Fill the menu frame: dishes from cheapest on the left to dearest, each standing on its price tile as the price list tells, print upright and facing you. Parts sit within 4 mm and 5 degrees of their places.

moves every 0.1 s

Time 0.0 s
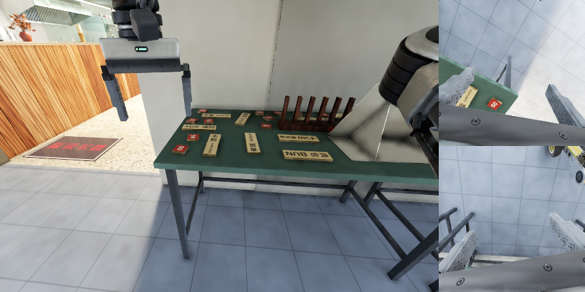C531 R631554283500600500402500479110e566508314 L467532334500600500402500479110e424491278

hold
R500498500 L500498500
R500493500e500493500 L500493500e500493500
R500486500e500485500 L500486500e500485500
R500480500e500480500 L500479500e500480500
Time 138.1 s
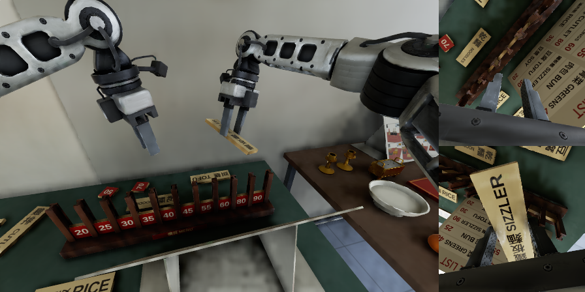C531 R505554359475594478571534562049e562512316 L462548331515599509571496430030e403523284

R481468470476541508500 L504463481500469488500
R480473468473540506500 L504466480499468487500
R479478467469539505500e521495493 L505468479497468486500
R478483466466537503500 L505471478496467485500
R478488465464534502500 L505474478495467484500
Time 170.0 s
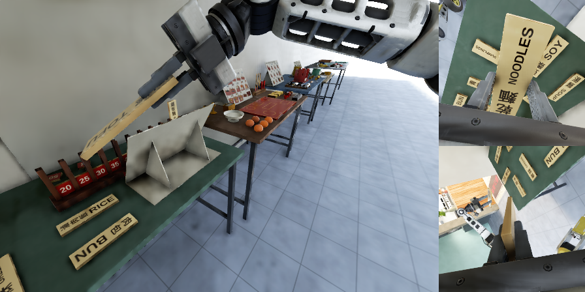C531 R471519318424556468552583521010e578506309 L331569245507598520405500532049e377540189

R499500500 L499500499 B544502556
B550503563
R499500500 B554503568
L500501500 B557504573
R499500500 L500501499 B560504576
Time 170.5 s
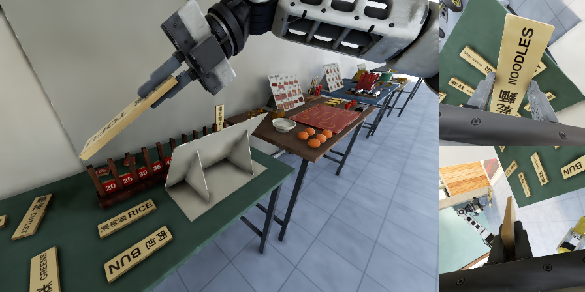C531 R470519317424556468552583521010e577506309 L331569244507598520405500532049e377540188

B561505577
B560504576
B558504574
B555504570
B550503564
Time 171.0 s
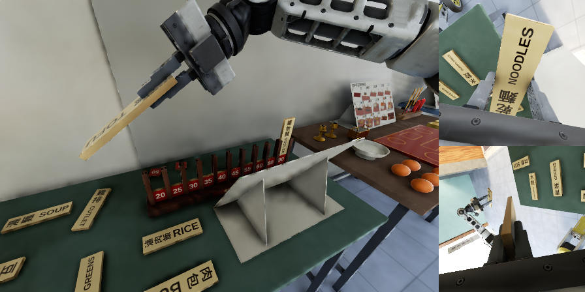C531 R470519318424556468552583521010e577506309 L331569244507598520405500532049e377540188

B544502557
L500499500 B538502549
B531502539
B522501528
R501499499 L501499500 B513500517
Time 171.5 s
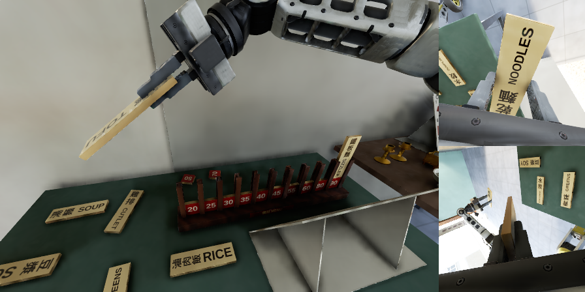C531 R470520317424556468552583521010e578506309 L331569244507598519405500532049e378540188

R502499499 L501499500
hold
hold
L500500500
hold
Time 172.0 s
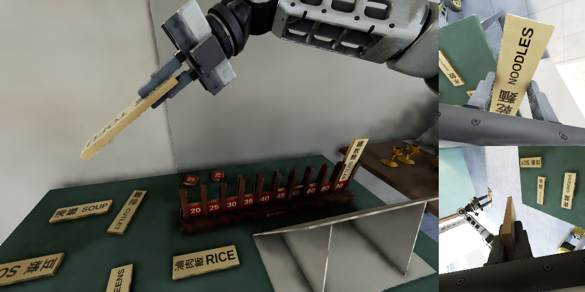C531 R471519318424556468552583521010e578506309 L331569245507598520405500532049e377540189

hold
R502501501501499500500
R512508509509495497500
R525515519518489494500
R535517525527481490500
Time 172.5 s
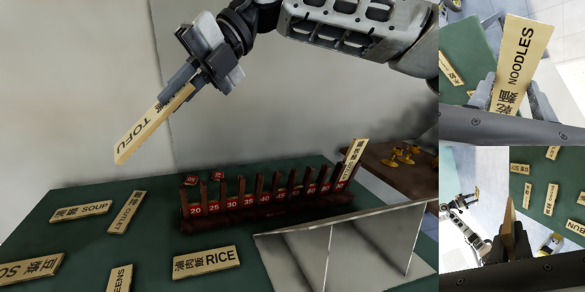C531 R478524323431566471553573543010e579507309 L331569245507598520405500532049e377540189

R541516528533474486500
R542515529534468483500
R542516529532464481500e489490499
R539520528528462480500e488491500
R536526527525461479500
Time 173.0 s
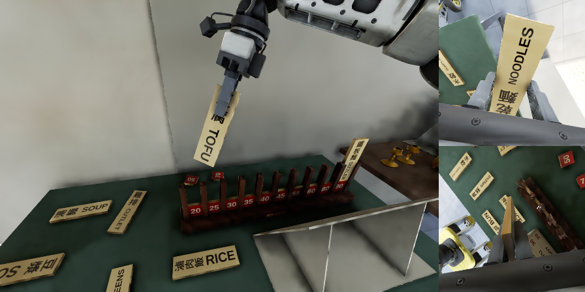C531 R500534339472595488519518597010e575503309 L331570245507598520405500532049e377540189

R528537526519463479500
R520545524514469481500
R510542518508479487500
R503533511504490493500
R500518505
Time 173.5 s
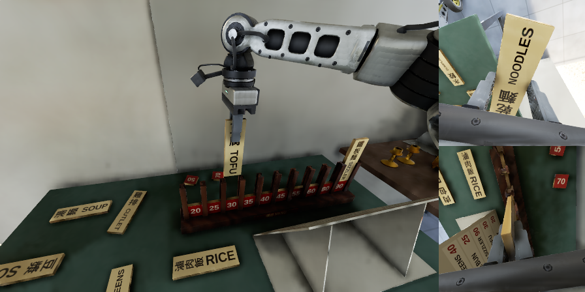C531 R508554349500600500480500598010e570508313 L331570245507598520405500532049e377540189

R500506501500499499500
hold
hold
R500503499
R501507498501500501500
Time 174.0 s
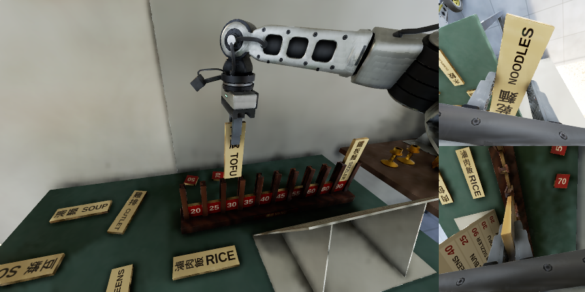C531 R508555348500600500479500598010e570509313 L331570245507598520405500532049e377540189

R501509498
R501510499
R500516500
R500523500
R500533500e501510503
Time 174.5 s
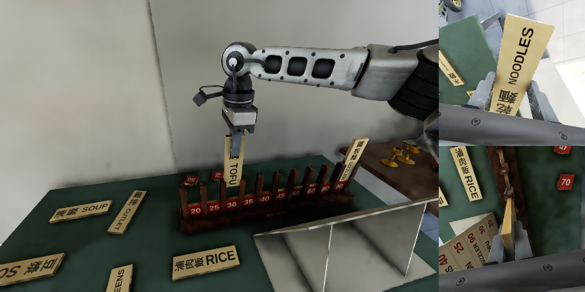C531 R508565348499600501479499598010e572513314 L331569245507598520405500532049e377540189

R500538500
R500532500
R501521500
R501511500
hold
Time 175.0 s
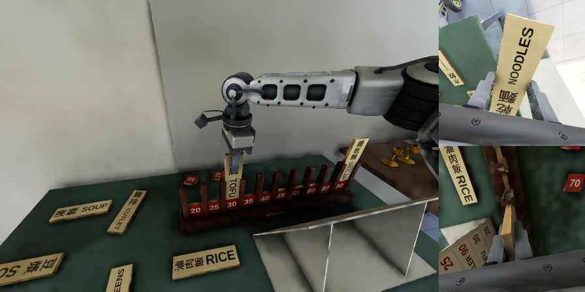C531 R508577348499600501479499598010e573517315 L331569245507598520405500532049e377540189

hold
R500501500500500500520
hold
hold
hold
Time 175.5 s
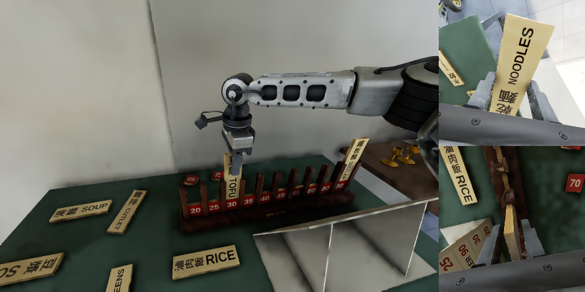C531 R508577348499600501479499598030e573517315 L331569245507598520405500532049e377540189

hold
R500500500
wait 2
R500488500 L514503508500503498500
R500475500 L530506517499506496500
R500465500 L544508524499510494500
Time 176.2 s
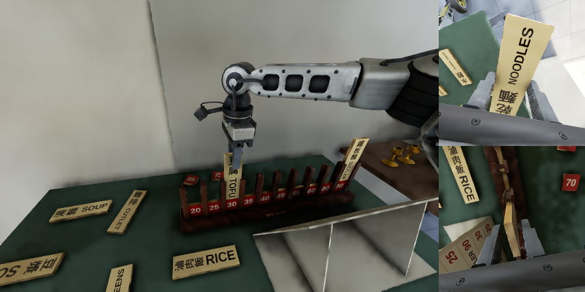C531 R508570348499600501479499598030e573515315 L339571250511598518407504538049e378540188

R500463499500501500500 L552509528500513492500
R498467498500507502500 L556509530500516489500e496502509
R496474495500513504500 L558509531501519487500
R493481489499521506500 L559509532502520486500
R488486483498528509500 L559509531503521486500
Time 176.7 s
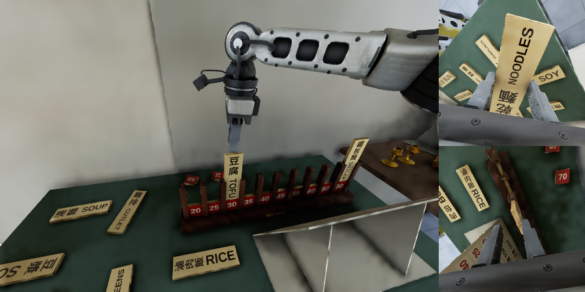C531 R506555344492600501505499600030e574509312 L370577267537592511428521566049e375540193

R484489477497532511500e511491492 L558509531505521485500
R481491473496534511500 L558508531506521483500
R479495471495535512500 L558508531507521482500
R477498471493535512500 L558508532508520482500
R477500471491534512500 L558507532510519482500
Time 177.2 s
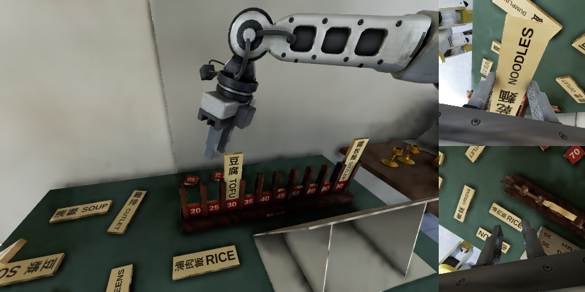C531 R494552329472596504563515576030e579505308 L402581283566575501467528590049e370538209

R476503471490534513500 L557507531511518482500
R475506472489533513500e501492495 L557507531511516482500
R474509473488532512500 L557507532511515483500e500503549
R472512475486531512500 L557507532511513484500e504503550
R471516478486529513500 L556507533511511485500
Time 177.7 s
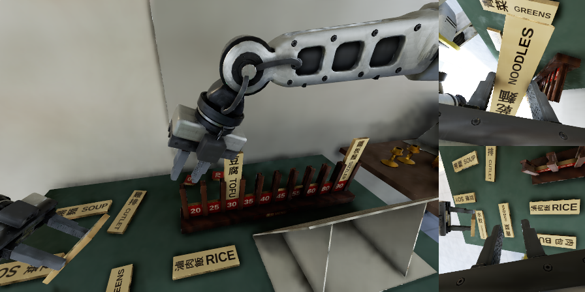C531 R480557315454588506587544522030e578501306 L433585300585551491502514599049e370538234

R473520483487525511500 L553507531510509486500
R476521488489520509500 L549507529509507488500
R481520494492514506500 L539506523507504491500
R486518499495508504500 L529504517505502494500
R486520502497504502500 L515502510
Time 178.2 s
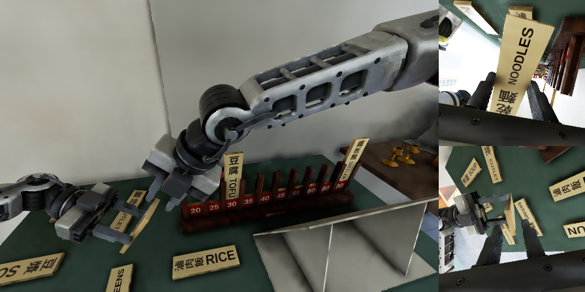C531 R469568311445583508582556490030e569500309 L455588312592537487513500599049e377546255

R484523502
R482526502
R482528503
R485522503
R491514502e486503503
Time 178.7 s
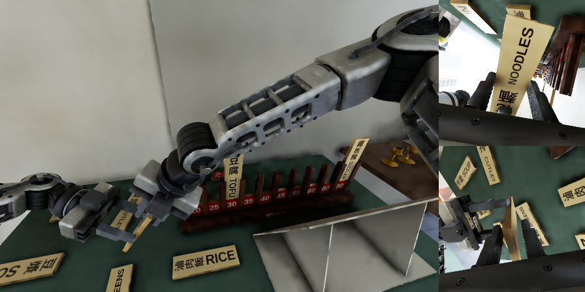C531 R460581312445583507582556489030e556505313 L455588312592537488513500599049e377546256

R496506500
R499502500 L501500500
hold
hold
R500499500500500500470
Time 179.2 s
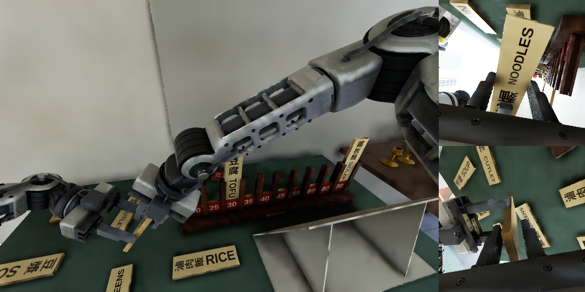C531 R459582312445583507582556489030e554505314 L455588313592537488513500599049e377546256

hold
hold
hold
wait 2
L500500500500500500517
hold
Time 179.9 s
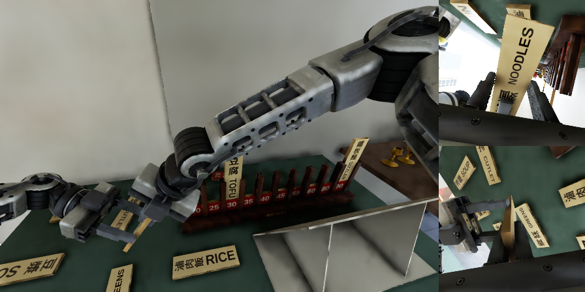C531 R459582312445583507582556489010e554505314 L455588313592538488513500599063e377546256

hold
hold
R508504499501499500500 L495497501502501500500
R522510498502498499500 L485491502505502502500
R537507499504493497500 L487490498514507506500
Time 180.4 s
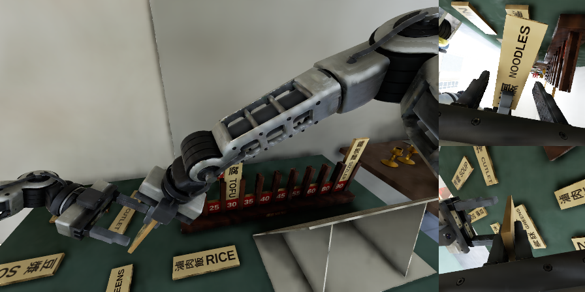C531 R464584312445583508583556491010e558505314 L452587313591539488515497599066e377545255

R550497504508485493500e544495490 L502497491528515511500
R557486511511480491500e552495484 L517504484536523515500
R557479516512477490500 L523507481538527516500
R555474519512475489500 L526508479536529516500
R552471522511475489500 L528509477533532516500
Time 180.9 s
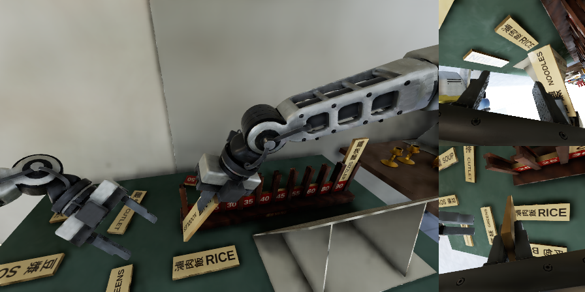C531 R493576318456590506586540532010e585505305 L460588305571569487559452565066e377539256

R550469524510474489500 L529510476530534516500
R550468526509473489500 L529511476527536516500e518484529
R549467528508473489500e519502485 L528512476524538516500e527482537
R547467529508472489500e512499489 L528513477521540517500
R546468530507471489500e506498494 L528515477517541517500
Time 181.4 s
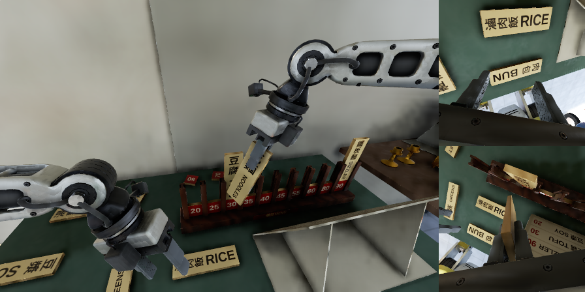C531 R519559332472596504563515576010e599508297 L476594291536593489591462484066e389531274

R546470531506470489500e502498497 L528518477514542517500
R546472533505468489500e497496501 L527520477510543517500
R546475534504466488500 L525522479507543517500
R542486533503465488500 L521526482504541516500
R536501530502465488500 L517530485501537515500
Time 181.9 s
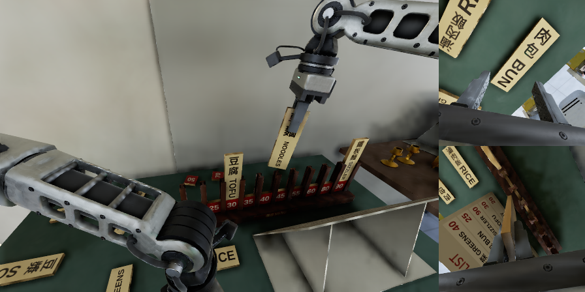C531 R544546350490600501509500600010e597507298 L490607280497600493554496416066e424528294

R525514524501471490500 L511530489499530513500
R512523515500482494500 L506528494498521509500
R503520507500492497500 L502520498499512505500
R500510502 L500508499500505502500
hold
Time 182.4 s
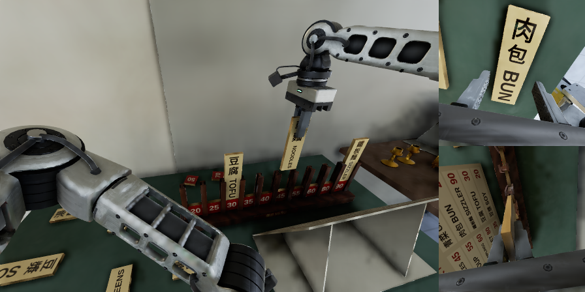C531 R551554357500600500480500598010e595510301 L493619277479598496522500402066e442534297

L500500500
hold
R499501501 L499501501
R499504501501500501500 L498503501500501500500
R499507500 L497506501
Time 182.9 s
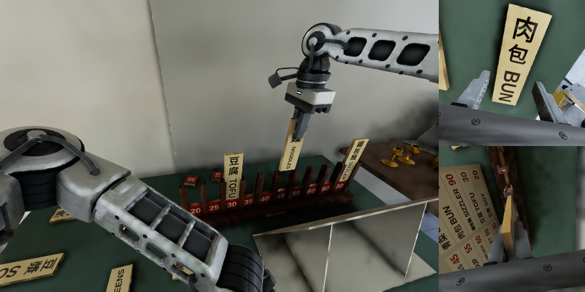C531 R551556357499600501480499598010e595511301 L493620277480598496521500402066e441535297

R500509500 L498508500
R500513500e501501500 L500509500
R500519500 L501509500
R500528500 L500508500
R500537500 L500506500
